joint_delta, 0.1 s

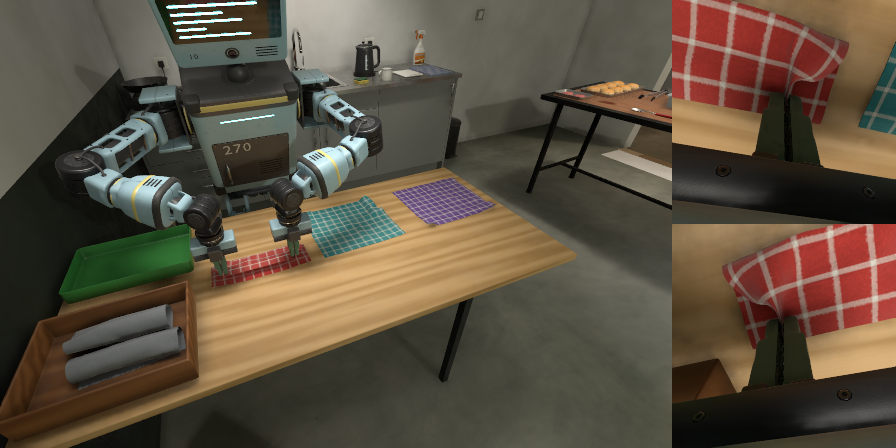R joints 111 37 -103 100 -93 77 -116, 485 -176 43, -6 0 -100, 1 100 0, 3. L joints 110 16 -102 89 -91 78 -106, 481 36 42, -7 0 -100, -1 100 0, 3. Torso joints 424. Base. Camera 1232 -75 681, -77 26 -59, 34 94 -4

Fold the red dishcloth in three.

R493490497479491496492503 L491494497478495494486502
